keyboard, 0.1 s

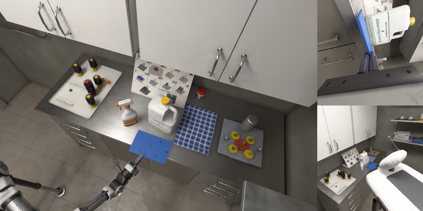R -72 1115 326, 61 1 79, 1 -100 1, 5. Base. Camera 1124, 2 85 53, 100 -3 0

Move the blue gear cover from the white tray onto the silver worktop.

> f2 z12
